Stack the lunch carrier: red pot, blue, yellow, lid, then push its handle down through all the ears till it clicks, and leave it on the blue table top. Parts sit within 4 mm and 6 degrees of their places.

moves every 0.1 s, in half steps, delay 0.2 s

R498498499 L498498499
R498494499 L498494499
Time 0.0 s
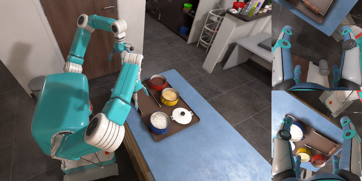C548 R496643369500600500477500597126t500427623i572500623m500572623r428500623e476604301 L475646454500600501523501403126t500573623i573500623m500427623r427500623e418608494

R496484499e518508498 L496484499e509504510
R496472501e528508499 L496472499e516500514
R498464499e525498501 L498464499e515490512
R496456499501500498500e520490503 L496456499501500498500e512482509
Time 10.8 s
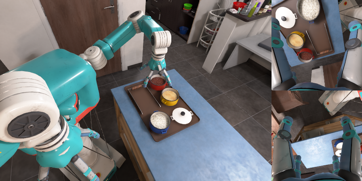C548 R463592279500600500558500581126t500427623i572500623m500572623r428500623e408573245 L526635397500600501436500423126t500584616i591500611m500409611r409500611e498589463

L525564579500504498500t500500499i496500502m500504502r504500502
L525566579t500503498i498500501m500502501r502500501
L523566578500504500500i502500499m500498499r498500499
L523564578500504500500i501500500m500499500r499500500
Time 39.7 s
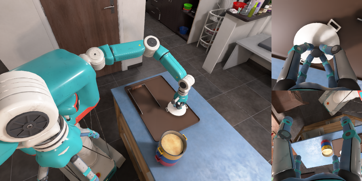C548 R463592279500600500558500581126t500427623i572500623m500572623r428500623e407572246 L571698398500600500400500496022t500517623i518500623m500482623r483500623e520615440

L498490500t500484491
L498464500500498500500
L498430500m500523486
L497404495500494498500e491454512
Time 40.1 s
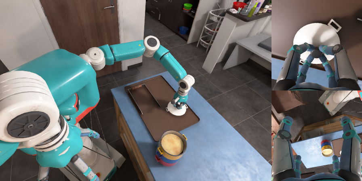C548 R463592279500600500558500581126t500427623i572500623m500572623r428500623e407572246 L571695398499600500400499496021t500516622i517500622m500482622r483500622e519613440

L494394489500492500500e493452507
L488398469500492500500e496462497
L479410445500492500500e501468484
L471430425500492500500
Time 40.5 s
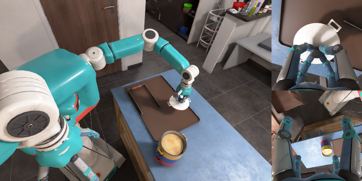C548 R463592279500600500558500581126t500427623i572500623m500572623r428500623e407572245 L570674394500600500400500490020t500516622i517500622m500482622r483500622e518604442

L468446410500492502500
L465460403500492502500
L463464402500492500500
L463466402500492500500
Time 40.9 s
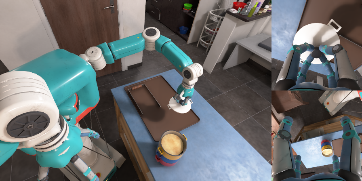C548 R463592279500600500558500581126t500427623i572500623m500572623r428500623e408572246 L563662375500600500401500484020t500516622i517500622m500482622r483500622e521600433

L463466401500492500500
L463466401500490500500
L463466401500490500500e505486417
L463466402500492500500e499484416
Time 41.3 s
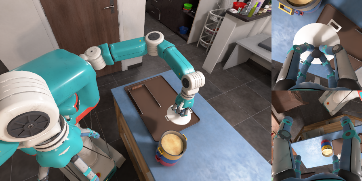C548 R463592279500600500558500581126t500427623i572500623m500572623r428500623e408572246 L556655353500600500403500477020t500516622i517500622m500482622r483500622e523599417

L465466403498492500500e493484417
L466474407498492500500e491494416
L468486416500494500500e488500422
L476510440500496500500
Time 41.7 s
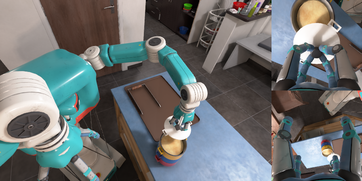C548 R463592279500600500558500581126t500427623i572500623m500572623r428500623e407572246 L549649331500600500404500471020t500516622i517500622m500482622r483500622e522596398

L485530464498496500500
L495524487
hold
L498496502
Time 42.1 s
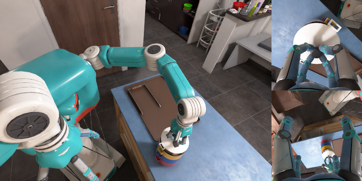C548 R463592279500600500558500581126t500427623i572500623m500572623r428500623e407572245 L545653321500600500405500468020t500516622i517500622m500482622r483500622e521598389

hold
hold
hold
hold
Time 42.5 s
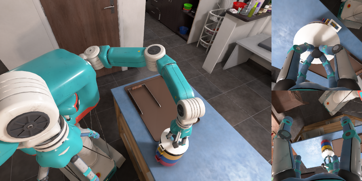C548 R463592279500600500558500581126t500427623i572500623m500572623r428500623e407572245 L545653321500600500405500468020t500516622i517500622m500482622r483500622e521598390

L499496504
hold
hold
hold
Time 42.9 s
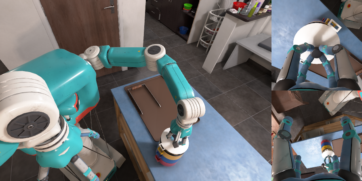C548 R463592279500600500558500581126t500427623i572500623m500572623r428500623e407572245 L546653322500600499405500468020t500516622i517500622m500482622r483500622e521598390

L496510501502500498500
L494522501
L496522501
L498516502m501523486r521501487
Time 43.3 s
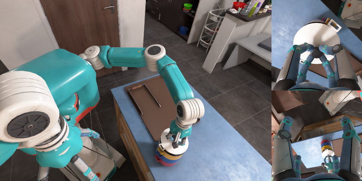C548 R463592279500600500558500581126t500427623i572500623m500572623r428500623e407572245 L545656322500600501405500468020t500516622i517500622m500482622r483500622e521599390

L498508500
hold
hold
L500500502
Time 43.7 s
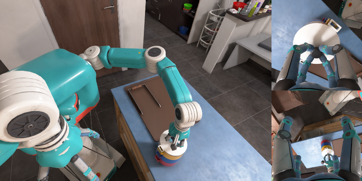C548 R463592279500600500558500581126t500427623i572500623m500572623r428500623e407572245 L545659322501600500405501468020t500516622i517500622m500482622r483500622e522601390

Lt500488494i483501491m501518491r517501492
L500498502t500496498i494500497m500507497r506500497
L500496502t500501500i501500500m500499500r499500500
L500494502t500502500i502500500m500498500r498500500
L498488502t500503500i503500500m500497500r497500500
L496466509500496500500t500504500i504500500m500496500r496500500
L492448521500488500500t500512500i512500500m500488500r488500500
